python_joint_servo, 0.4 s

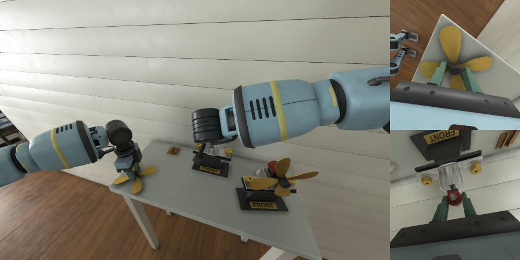R joints 148 8 -118 96 -115 72 -72, 624 -33 981, 73 -15 -67, 21 98 1, 31. L joints 113 49 -90 93 85 -85 -38, 553 287 823, 1 -1 -100, 99 13 0, 42. Torso joints 359. Base. Head 4 34. Camera 219 7 1279, 83 6 -56, 8 -100 0
right.servo_j([2.580, 0.141, -2.056, 1.681, -2.000, 1.265, -1.263])
right.gripper.move(0.031)
left.servo_j([1.974, 0.848, -1.564, 1.625, 1.481, -1.478, -0.661])
left.gripper.move(0.042)
torso.move(0.359)
base.move(0.000, 0.000, 0.000)
head.move(0.078, 0.592)

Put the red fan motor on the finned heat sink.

right.servo_j([2.565, 0.137, -2.065, 1.682, -2.018, 1.261, -1.247])
right.gripper.move(0.020)
head.move(0.081, 0.593)
